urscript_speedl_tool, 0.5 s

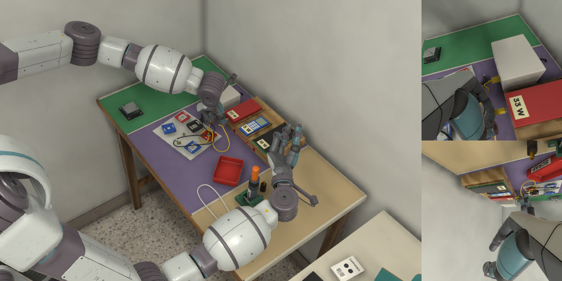R 262 975 948, 34 -62 71, -41 58 71, 13, tips 22 35 153, 23 82 155, 9 54 93. L 44 1190 1181, 44 89 -11, 65 -40 -64, 0, tips 25 -49 134, 28 -65 136, 9 -56 79. Base. Camera 1234, 1 74 68, 100 -1 0

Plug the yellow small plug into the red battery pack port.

speedl(in_tool([0.000, 0.000, 0.000, 0.00, 0.00, 0.00]), a=5) # right
rq_move(227) # right
set_thumb([0.000, 0.000, 0.000]) # right
set_index([0.000, 0.000, 0.000]) # right
set_middle([0.000, 0.000, 0.000]) # right
speedl(in_tool([0.013, 0.002, 0.004, 0.00, -0.02, -0.01]), a=5) # left
rq_move(255) # left
set_thumb([0.000, 0.000, 0.000]) # left
set_index([0.001, 0.003, -0.001]) # left
set_middle([0.000, 0.000, 0.000]) # left
set_base([0.000, 0.000, 0.000])
